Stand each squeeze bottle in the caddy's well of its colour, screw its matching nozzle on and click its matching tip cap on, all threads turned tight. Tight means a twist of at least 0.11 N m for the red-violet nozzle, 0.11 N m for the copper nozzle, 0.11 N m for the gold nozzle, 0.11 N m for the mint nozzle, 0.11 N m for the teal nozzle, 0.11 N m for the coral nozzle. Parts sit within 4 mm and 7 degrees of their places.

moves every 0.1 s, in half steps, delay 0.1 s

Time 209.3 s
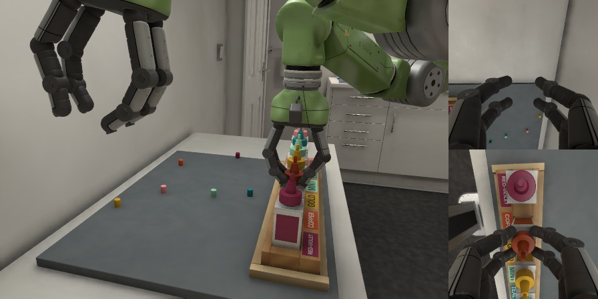C519 R532556380500600500401500517022t519481646i518519646m482521646r482480646e596518416 L471518326475597498405476519033t518524647i518476647m482476646r482524647e554494334

R504498502500378500500
R503498500500376500500
R501498501500376500500
R503498503499376501500
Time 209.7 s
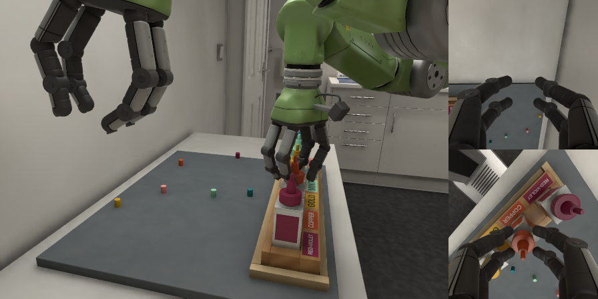C519 R532555380500600500423500436026t519479646i518521646m482522647r482479646e597514417 L471518326475597498405476519033t518524647i518476647m482476646r482524647e554494334

R503498503499376501500
R503498503501378501500
R503498500501376501500e500488500
R503498500500376500500e497498500
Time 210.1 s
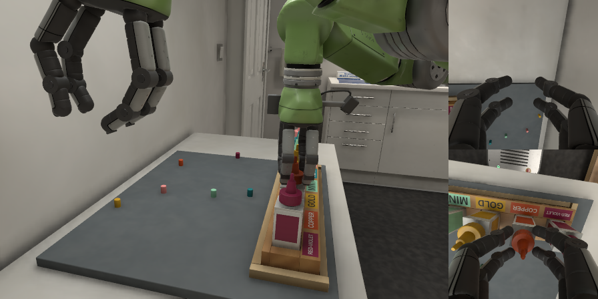C519 R532555380500600500513500401026t519479646i518521646m482521647r482479646e598509417 L471518326475597498405476519033t518524647i518476647m482476646r482524647e554494334

R501498501500376500500
R501498501500376500500e499496501
R504500502500376500500e497504500 Le497498500
R504500502499376501500e499504501
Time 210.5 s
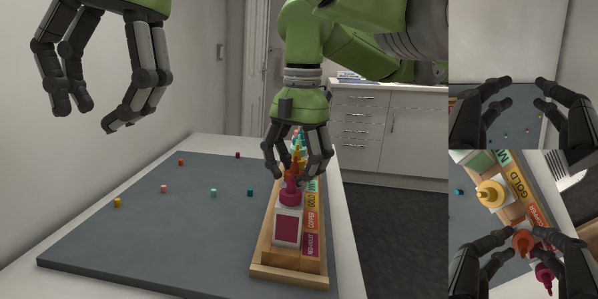C519 R532555380500600500580500439026t519479646i518521646m482521647r482479646e598508417 L471518326475597498405476519033t518524647i518476647m482476646r482524647e554494334

R503498503499376501500e499500501
R503498503500376500500e499498501
R503500500500376500500e497500500
R503500500500376500500e499500499
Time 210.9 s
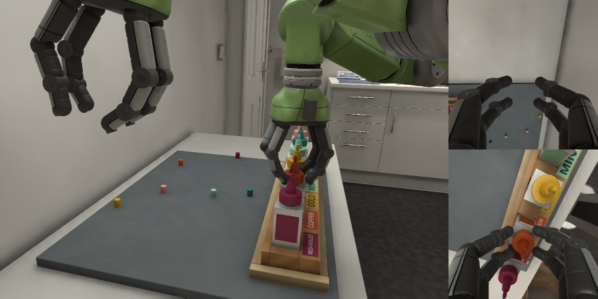C519 R532555380500600500594500535026t519479646i518521646m482521647r482479646e598508417 L471518326475597498405476519033t518524647i518476647m482476646r482524647e554493334

R501500501500376500500e500502500
R503498503499376501500e500500500
R504498502499398501500e501502501
R504498502500446500500
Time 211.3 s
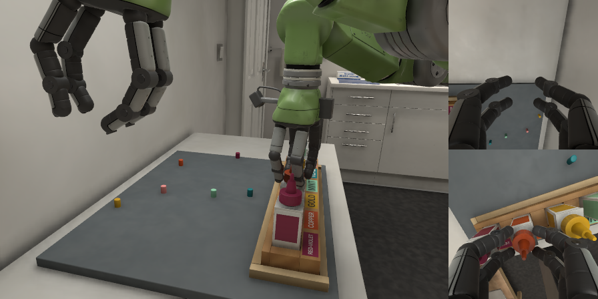C519 R532556380500600500542500591026t519479646i518521646m482521647r482479646e598509417 L471518326475597498405476519033t518524647i518476647m482476646r482524647e554493334

R501498501500484500500
R501498501
hold
Rt500504500i500496500m500494499r500504500
